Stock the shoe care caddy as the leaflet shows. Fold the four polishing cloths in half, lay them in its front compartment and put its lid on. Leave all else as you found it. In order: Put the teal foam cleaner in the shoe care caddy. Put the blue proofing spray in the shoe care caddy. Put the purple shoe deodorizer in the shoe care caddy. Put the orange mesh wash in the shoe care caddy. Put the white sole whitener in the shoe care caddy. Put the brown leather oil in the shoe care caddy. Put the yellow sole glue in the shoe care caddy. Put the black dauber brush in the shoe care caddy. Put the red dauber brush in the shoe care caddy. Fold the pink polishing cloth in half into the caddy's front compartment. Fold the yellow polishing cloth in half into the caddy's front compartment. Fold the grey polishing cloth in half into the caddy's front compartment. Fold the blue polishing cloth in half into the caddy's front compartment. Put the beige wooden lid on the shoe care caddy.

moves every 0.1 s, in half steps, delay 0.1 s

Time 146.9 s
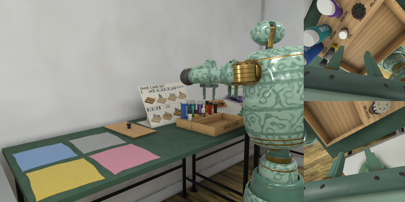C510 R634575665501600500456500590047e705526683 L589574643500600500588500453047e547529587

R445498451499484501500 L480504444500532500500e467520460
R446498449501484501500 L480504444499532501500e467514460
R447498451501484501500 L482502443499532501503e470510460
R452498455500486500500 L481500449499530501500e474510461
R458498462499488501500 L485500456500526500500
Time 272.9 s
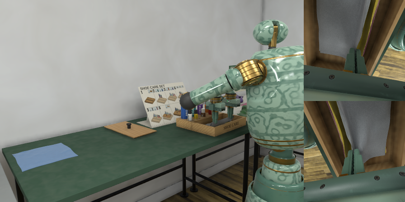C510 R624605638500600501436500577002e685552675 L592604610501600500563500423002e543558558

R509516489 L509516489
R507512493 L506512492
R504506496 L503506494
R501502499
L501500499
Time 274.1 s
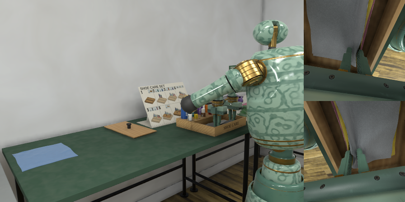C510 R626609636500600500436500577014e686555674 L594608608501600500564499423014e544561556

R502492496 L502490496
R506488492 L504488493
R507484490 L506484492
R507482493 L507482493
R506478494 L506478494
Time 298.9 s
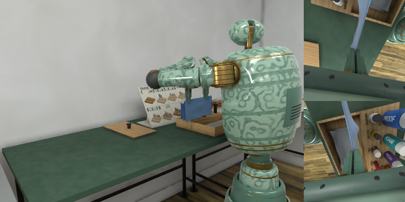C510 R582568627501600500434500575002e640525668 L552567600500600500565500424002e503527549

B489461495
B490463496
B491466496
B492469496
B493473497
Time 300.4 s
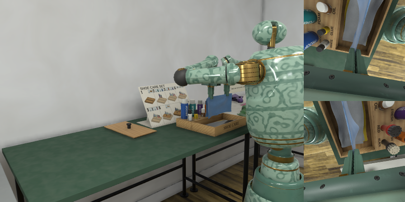C510 R618568644501600500437500577002e676525684 L586567618500600500563500422002e537527568

hold
R499500501 L499500501
R496502504 L496502504
R494504508 L494504508
R491506514 L491506511
R487506518 L487506515
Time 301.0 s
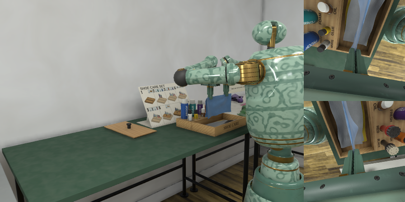C510 R617569646501600500437501577002e676526684 L585568619500600500563500422002e537528568

R485508519 L484508518
R484510521 L484510518
R485510519501500501500 L487514518
R485514517 L488518514
R488518514 L490520512
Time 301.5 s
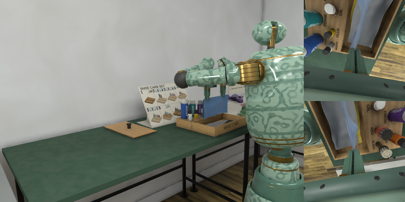C510 R612571651501600500436500577002e675529683 L582571624500600500563499422002e538532569

R490520512 L490522510
R493522510 L493524507
R494524508 L493524507
R494524508 L494524508e507528502
R493526507 L494524508
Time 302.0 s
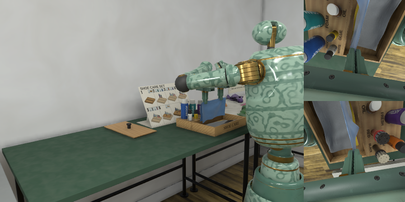C510 R610577654500600500436500577002e675533682 L579577627500600500563500422002e538536569

R491526508 L493526507
R494524508e499528493 L496524504
R497524506 L499524501
R503524497 L506522494
R507522490 L510518488
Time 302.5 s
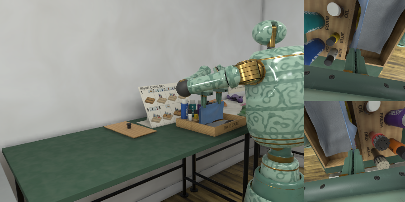C510 R608584656501600500436500577002e675540681 L578584628500600500563500422002e540543568

R512516486 L513516482
R516516482 L515514481
R516516482 L516514482
R516514482 L516514482
R515514481 L515514481
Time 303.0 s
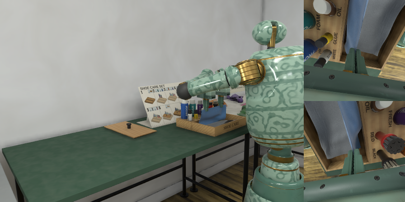C510 R612589652500600501436500577002e677544681 L582589624500600500563500422002e540546566

R516514479 L515514481
R515516481 L515516481
R516516482 L516516482
R516516482 L515516483e503518494
R515516483 L515516483e504518493
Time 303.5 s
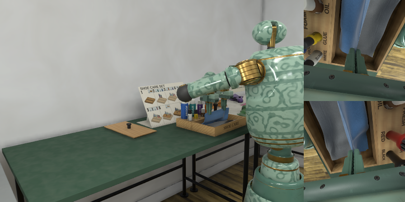C510 R615593647500600501436500577002e678546680 L585592620500600500563500422002e540548564

R515516483 L513516482e504516493
R515516483 L513516482
R513518482 L515518483
R513518482 L513518485
R515518483 L513518485
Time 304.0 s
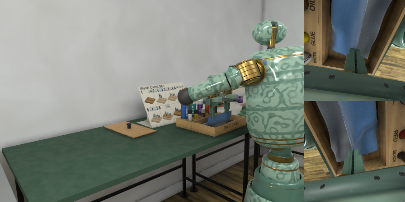C510 R619598643500600501436500577002e680549680 L589597615500600500563500422002e541553562

R515518483 L512518483
R513520485 L513520482
R513520485e509522492 L513520485
R512520486500502500500 L512520486
R512520486 L512520486
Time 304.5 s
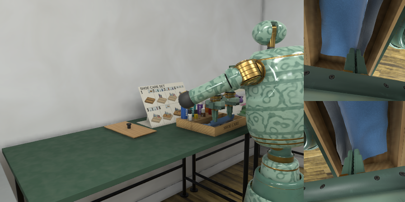C510 R622603639500600500436500577002e682554678 L592602611501600500563500422002e542557560

R510520488 L510518488
R509516489 L509516489
R506512492 L506512492
R504506496 L503508494
R501502499
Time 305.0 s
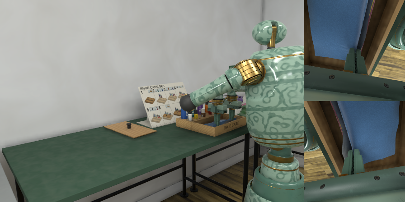C510 R625608636500600500437500577002e684557677 L595607609501600500563500422002e543560558

hold
hold
hold
R501498499500500500512 L500498500499498501512
L500496500
R500496500 L501496499500500500500
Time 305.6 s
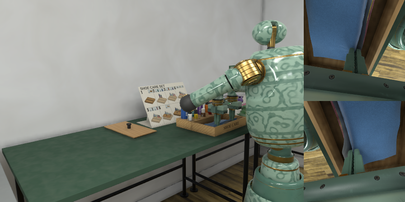C510 R625608636500600500437500577014e684558677 L595607608500600500564500423014e543560559

R500494500 L501494499
R503492497 L503492497
R507488493 L506488494
R509484492 L507484493
R506482492 L506480492
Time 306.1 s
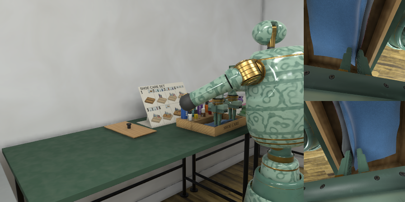C510 R626606635500600500437500577014e683556677 L595605608500600500563500423014e542558559

R503478494 L504478493e496490507
R504474496 L503474497e496486510
R503472497 L504470499e494478511
R501468499 L503464500e493470513
R500452500500498500500 L499442501500502500500e488454517
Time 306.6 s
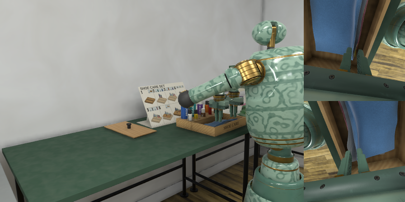C510 R627601634500600500437500577014e682552679 L596599607500600500563500423014e541555561

R501436504500498500505 L489422503500504500504
R511430514 L466428505500514500500
R521436527500500500509e524452519 L442448509500524500506
R530450540e546466517 L425468511500532500500
R538464552500500500509e563474514 L421482512499534501504
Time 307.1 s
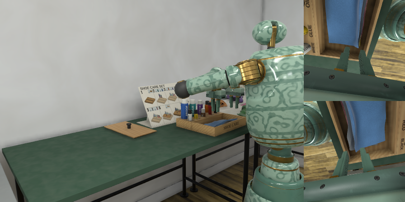C510 R629584638500600500436500577028e686538684 L587583608500600500553500415023e535542558

R543472556e572478512 L421490512499534501500
R544474560501500499510e572482506 L422492511499534501504
R542474559 L421492509500536500500
R541476555500500500503 L421492509501536501505
R532482542500500500500 L423492510501534501500
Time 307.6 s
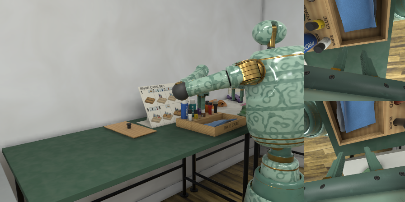C510 R639577652500600500436500577047e701534686 L568580611501600499527499404031e533544551

R521490527 L425490511500534503504
R508496512 L423492512499534501500
L422492511499536501504
R500498500 L423492510501536501500e497498494
L423490510501534501505e494490497
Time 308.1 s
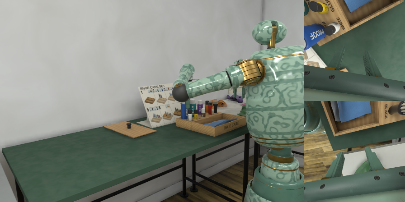C510 R643575658500600500436500577050e709532686 L546578614500600499492499400044e532545547

L422490511501534501500e497488503
L423490512500536503504e498488507
L423490512500536503500e501492516
L421490512501536501505e502494520
R500500500 L419490514501534501500
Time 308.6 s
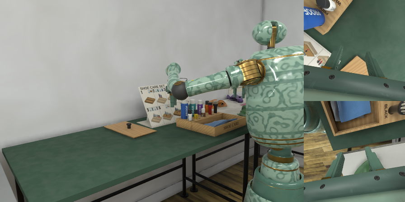C510 R644574658500600500436500577050e709532686 L525576617500600499461499408058e532542550

L423490512501534501500
L442492509500526503500
L463494505500516503500
L484496504
L496498501500502500500
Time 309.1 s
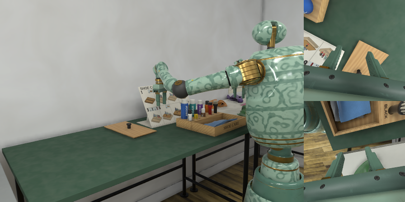C510 R643575659500600500436500577050e709532686 L510574620500600500441500419058e534541556

hold
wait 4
L501500499
hold
hold
L501498499
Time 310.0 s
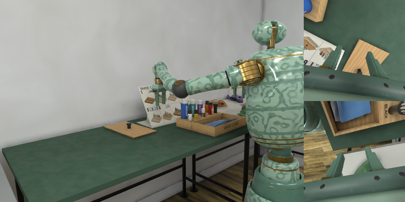C510 R643575659500600500436500577050e709532686 L510574620500600500441500419058e534541556

hold
B501503499
B504511495
B508522490
B512533485
B516543481
B520552477
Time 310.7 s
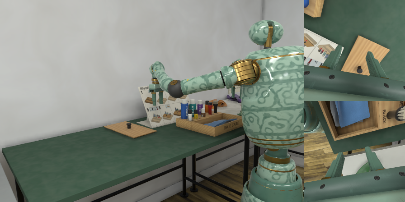C510 R638575656500600500438500579050e704532681 L503574621500600500439499421058e526541556

B522558474
B523561472
B524562472
B523560473
B522556475
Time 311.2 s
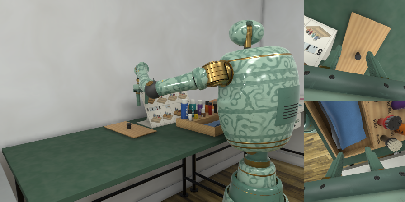C510 R617575648500600500446500584050e685532667 L479574626500600500432500427058e495541559

B519550477
B516543481
B512533486
B508521491
B503509495
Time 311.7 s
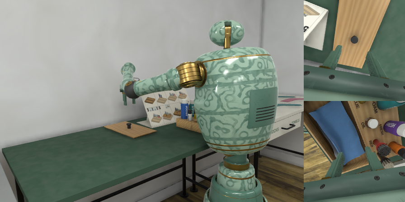C510 R597575643500600500453500588050e667532657 L458574632500600500426500433058e469541565

hold
hold
hold
hold
hold
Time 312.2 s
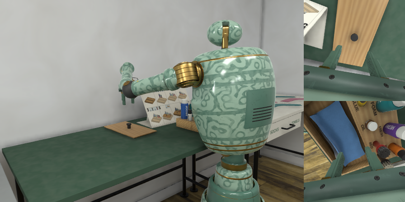C510 R597575643500600500453500588050e667532656 L459574633500600500426500433058e469541565

hold
L501504499
L500514500
L500528500e502512496
L500538500
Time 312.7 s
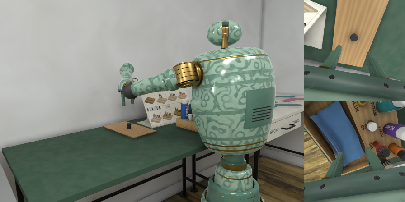C510 R597575643500600500453500588050e667532656 L458576633500600500426500433058e469542565

L499548499500502500500
L500556500500502500497
L500560500
L499558499
L499558499
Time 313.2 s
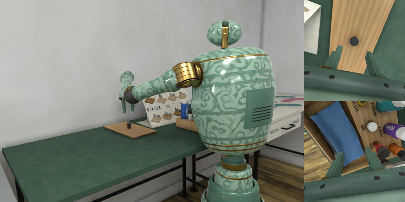C510 R597575643500600500453500588050e667532656 L458589633500600499425500434055e471549564

L500558500501502501500
L500558500
L500556500500500500497
L501552499
L501544499
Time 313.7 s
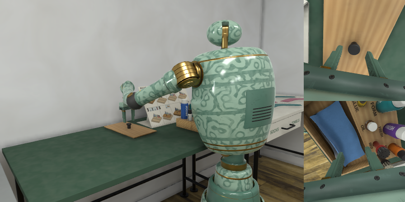C510 R597575643500600500453500588050e667532656 L458606633500600499425500434052e475558564

L499532499
L500518500
L500508500
L501502499
hold
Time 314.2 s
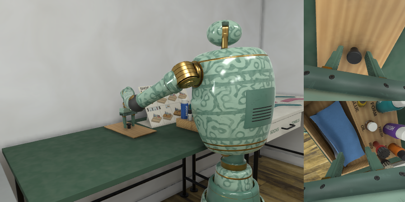C510 R597575643500600500453500588050e667532656 L458612633500600499425500434052e476559564

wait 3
L499498499
hold
hold
L500498500
hold
hold
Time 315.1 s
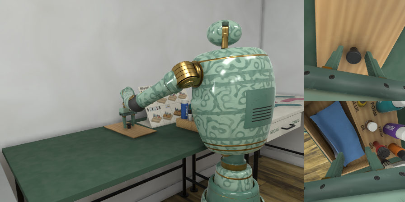C510 R597575643500600500453500588050e667532656 L458612633500600499425500434052e476559563

L500500500500500500460
L500500500500500500460
L501498499500500500465
hold
hold
hold
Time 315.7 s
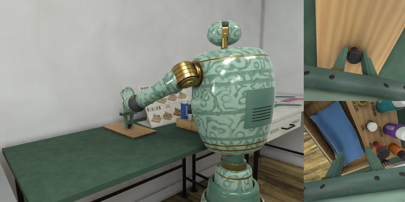C510 R597575643500600500453500588050e667532656 L458612633500600499425500434031e476559563

L500496500
L500492500
L500486500
L501480499
L501470499
L500458497
L503450494
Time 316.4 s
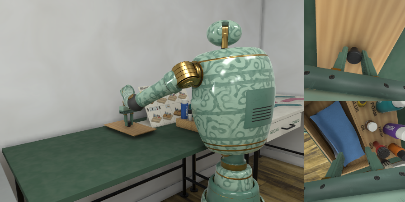C510 R597575643500600500453500588050e667532656 L458608633500600499425500434031e475558563

L507450487500496500500
L513452479500492500500
L518454472500488500500
L519460465500486500500
L522466462501482499500
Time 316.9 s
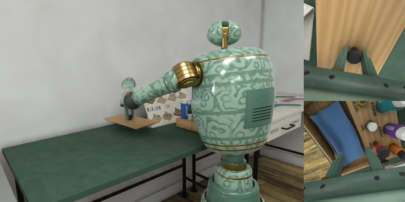C510 R597575643500600500453500588050e667532656 L461596628500600500429499429031e471555559

L524476458501480499500
L525484454500476500500
L525492451499474499500
L524496450499472499500
L524498450499472499500
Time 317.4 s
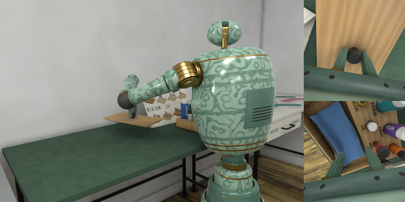C510 R597575643500600500453500588050e667532656 L467592617500600500446500416031e465552547

L525496451500472500500e487496454
L525498451500472500500
L525498451500472500500
L525498451499472499500
L525498451499472499500
